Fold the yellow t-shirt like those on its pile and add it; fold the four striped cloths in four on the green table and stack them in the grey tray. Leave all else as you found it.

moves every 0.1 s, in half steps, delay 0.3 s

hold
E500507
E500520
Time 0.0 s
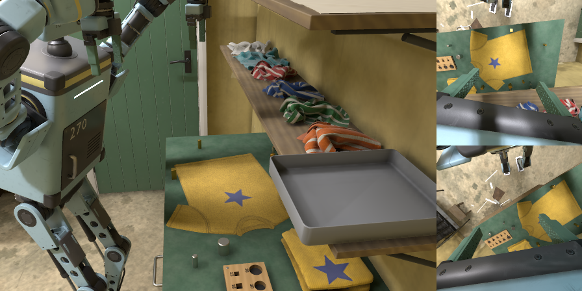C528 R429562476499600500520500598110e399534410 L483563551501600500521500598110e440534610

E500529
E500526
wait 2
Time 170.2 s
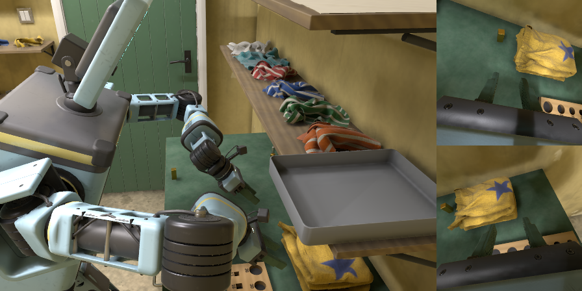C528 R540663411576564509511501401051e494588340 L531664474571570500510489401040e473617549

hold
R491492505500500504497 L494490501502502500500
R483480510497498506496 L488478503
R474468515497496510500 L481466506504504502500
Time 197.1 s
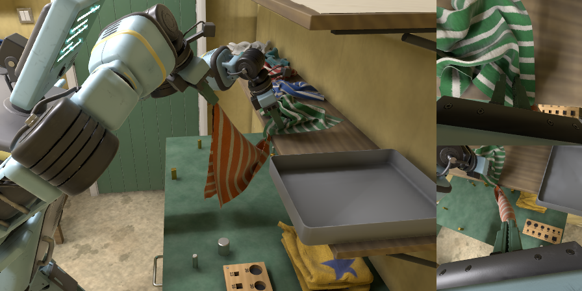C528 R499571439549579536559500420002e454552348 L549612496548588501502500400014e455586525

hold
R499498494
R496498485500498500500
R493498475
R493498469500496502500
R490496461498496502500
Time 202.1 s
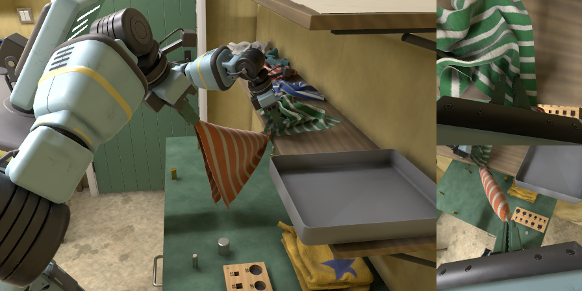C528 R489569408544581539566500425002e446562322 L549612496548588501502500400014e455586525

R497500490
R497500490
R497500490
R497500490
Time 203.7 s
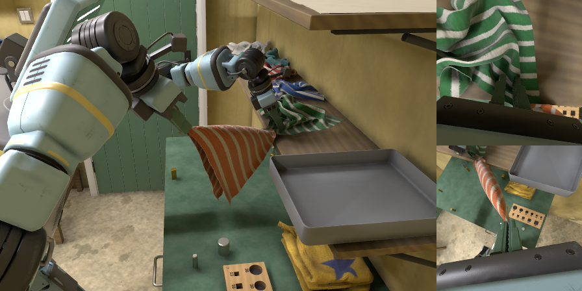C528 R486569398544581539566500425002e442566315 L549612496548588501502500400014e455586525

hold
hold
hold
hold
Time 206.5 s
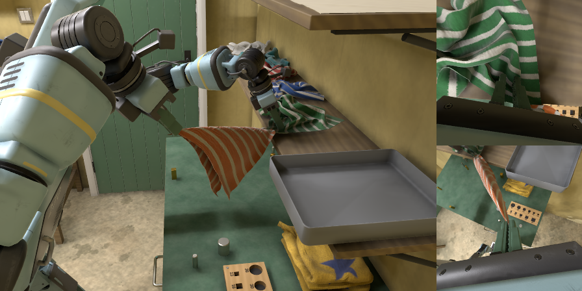C528 R482567392544581539566500425002e438567312 L549612495547588501502500400014e455586525

L502520504
L502522504
hold
L502524502
hold
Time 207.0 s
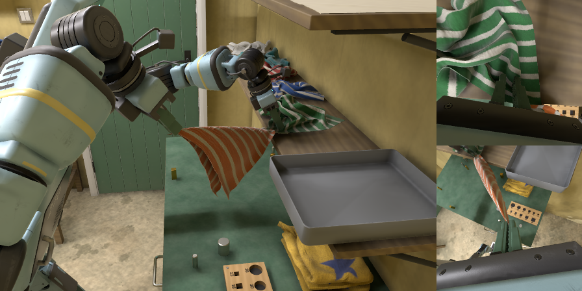C528 R482567392544581539566500425002e438567312 L549612495548588500502499400014e455586525

hold
R500498496 L502526504
R499496492
R497494490
R495494489
R495494489
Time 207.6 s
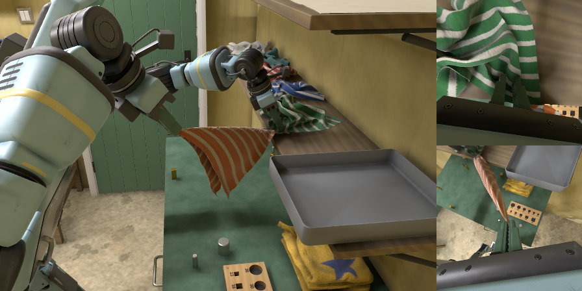C528 R482567392544581539566500425002e438568311 L549612495549587500502499400014e455586526

R495494489
R495492487
R495492487e502506498
R495494487e504508498 L504524504
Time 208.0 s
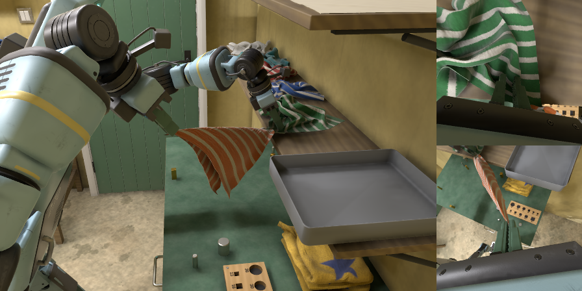C528 R481566390544581539566500425002e437568310 L549612495549587500502499400014e455586526

R495494487
R495494487
R496492485
R496492485
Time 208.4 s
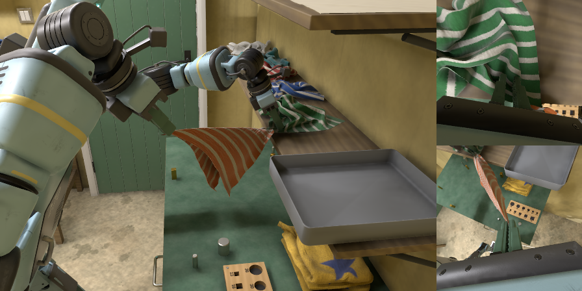C528 R480565388544581539566500425002e437569310 L549612495548588500502499400014e455586525

R494492485
R494494485
hold
hold
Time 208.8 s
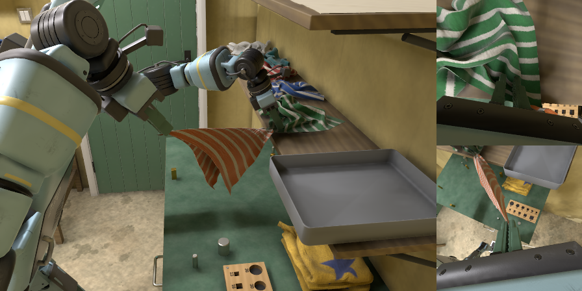C528 R479564386544581539566500425002e436570309 L549612495548588500502499400013e455586525

L505526509
R499496494
hold
hold
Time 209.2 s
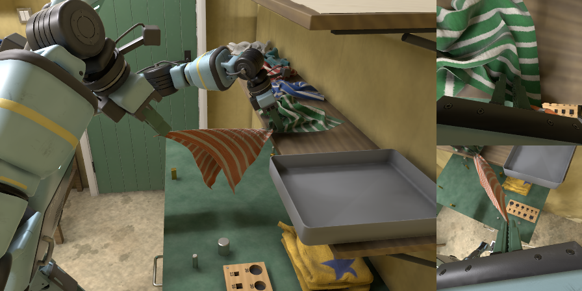C528 R478564385545580539566500425002e436570308 L549612495548588500501499400013e455586525

hold
hold
hold
hold
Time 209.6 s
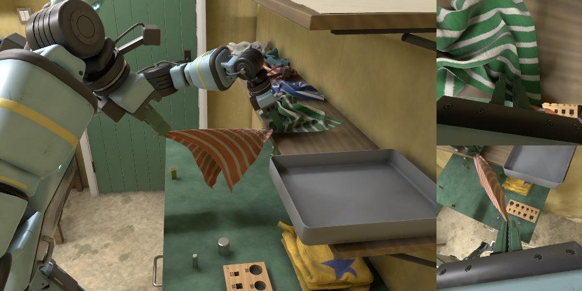C528 R478564385545580539566500425002e436570308 L549612495548588500501499400013e455586525

hold
hold
hold
hold
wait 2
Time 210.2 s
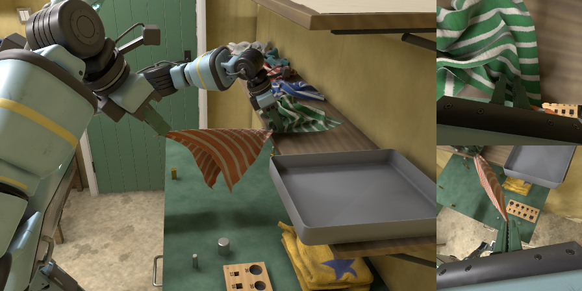C528 R478564385545580539566500425002e436570308 L549612495548588500501499400013e455586525

hold
hold
L505526509502498502487
L505524509
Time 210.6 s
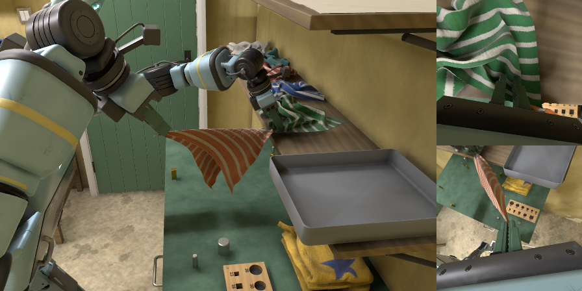C528 R478564385545580539566500425002e436570308 L549612495548588500501499400013e455586525

L505522509
hold
L505520509
hold
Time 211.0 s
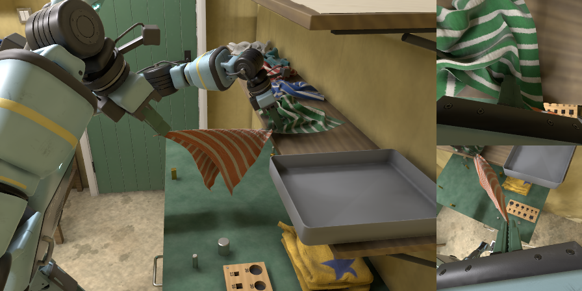C528 R478564385545581539566500425002e436570308 L549612495548588500502499400000e455586525

hold
hold
R499496494
R497494490
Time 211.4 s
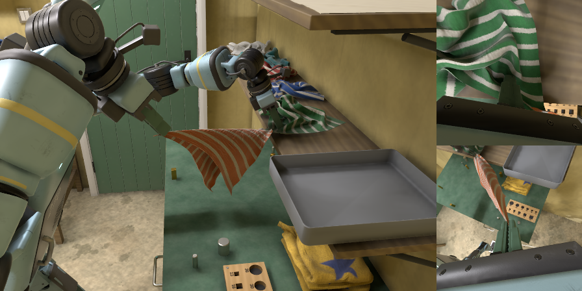C528 R478564385545581539566500425002e436570308 L549612495548588500502499400000e455586525

R495494487
R494494485
R494494485
R494492485
R492492483
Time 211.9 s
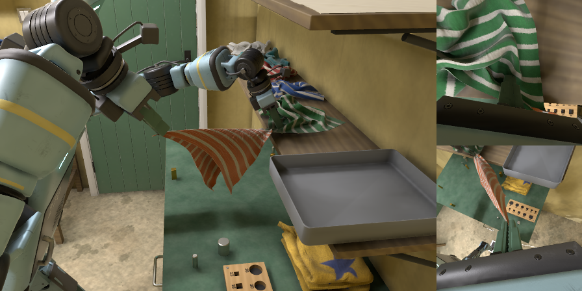C528 R478563384544581539566500425002e435570308 L549612495548588499502499400000e455586525

R492492483
R492492483498502502500
R494492485
R494492485
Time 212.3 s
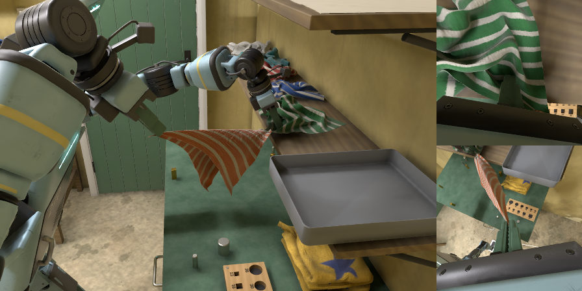C528 R476563382544581539566500425002e434571307 L549612494548588499501498400000e455586525

R492492485
R492492485
R492492485
R494492483
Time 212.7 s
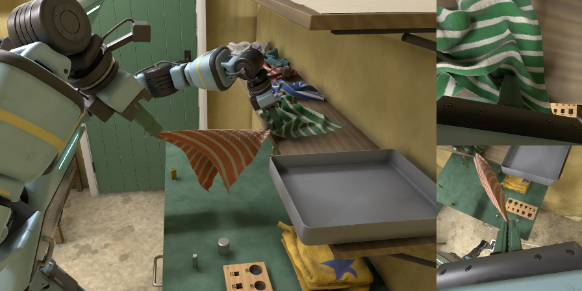C528 R475562380544581539566500425002e433571307 L549612494548588499501498400000e455586525

R492490483
R492492483
hold
hold
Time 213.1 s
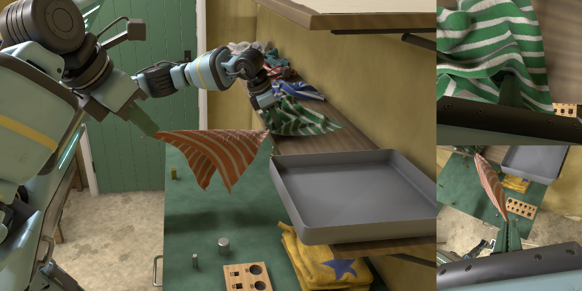C528 R474561379544581539566500425002e432571306 L549612494548588499501498400000e455586525

R502498498
hold
hold
hold
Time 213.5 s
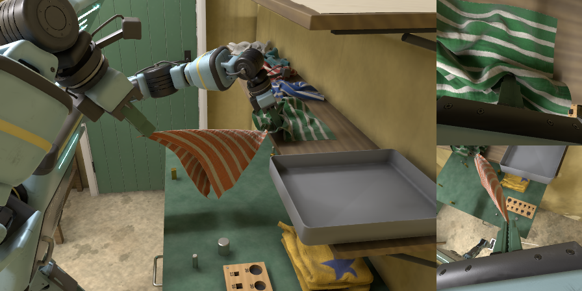C528 R473560377544581539566500425002e432571305 L549612494548588499501498400000e455586525

hold
hold
R504498502
R507498509
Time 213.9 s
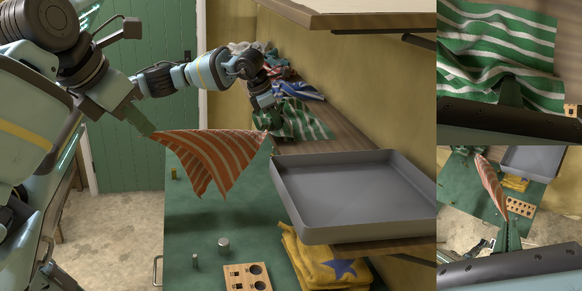C528 R473560377544581539566500425002e432571305 L549612494548588499501498400000e455586525

R510500517
R513500524
R518502532
R522502537
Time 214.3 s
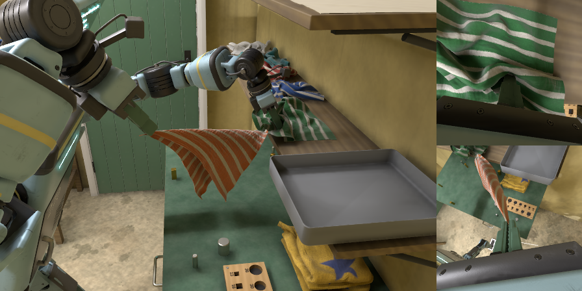C528 R474560379544581539566500425002e432571306 L549612494548588499501498400000e455586525

R524504541
R525504543
R525504543e517482524
R523504543
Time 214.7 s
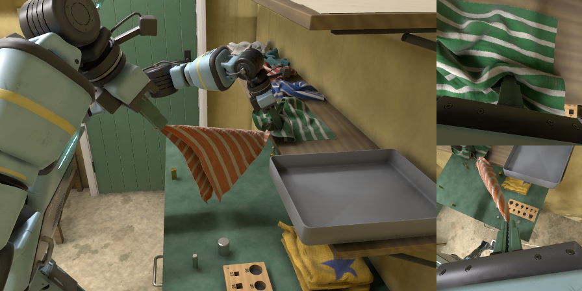C528 R478561386544581538566500425002e436568310 L549612495548588500502499400000e455586525

R523504543
R525504543
R525504543
R524504541
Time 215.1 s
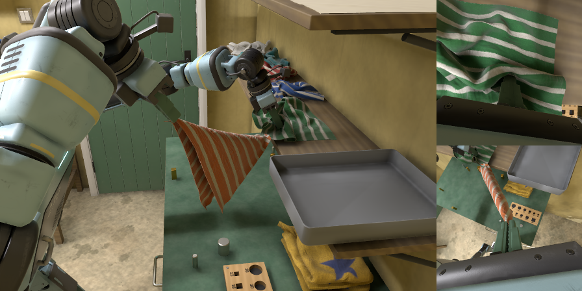C528 R482561395544581538565500424002e441565315 L549612495548588500502499400000e455586525

R524504541
R523504543
R523504543
R524504541
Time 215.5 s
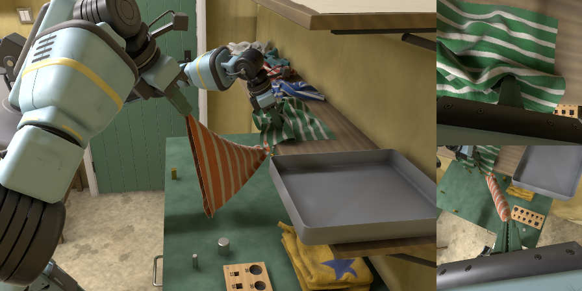C528 R487562403544581538565500424002e446562322 L549612495548588500502499400000e455586525

R522504537
R519504530
R514502522
R510502517
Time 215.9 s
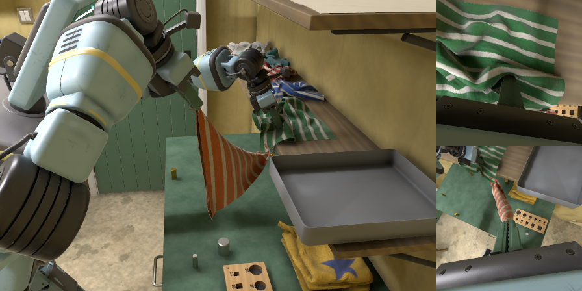C528 R491563412544581538565500424002e450560329 L549612495548588500502499400000e455586525

hold
hold
hold
hold
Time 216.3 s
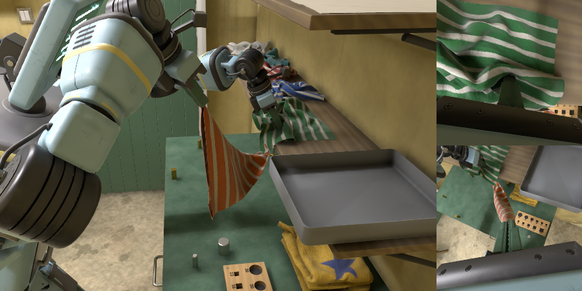C528 R494563416544581538565500424002e452559333 L549612495548588500502499400000e455586525

hold
R506502503
hold
hold
hold
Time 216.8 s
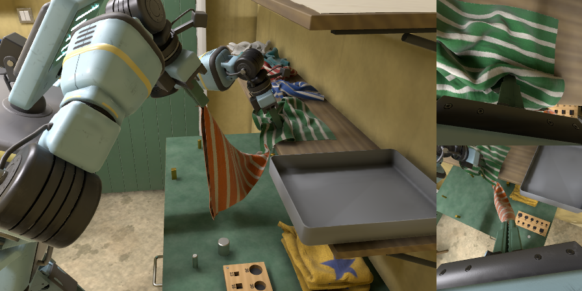C528 R493563416544581538565500424002e452560333 L549612495548588500502499400000e455586525

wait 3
R505496509502500500500
R508492517502500498500e497488510
R511488523502500498500e498486516
R513482528502500496500
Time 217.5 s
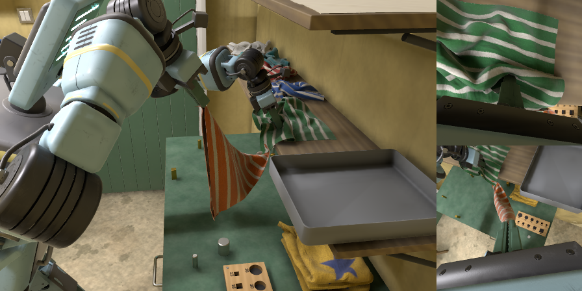C528 R494563416544581538565500424002e452560333 L549612495548588500502499400000e455586525

R518478536505500494500
R519472542505500494500
R519472544505500494500
R519472544507500493500
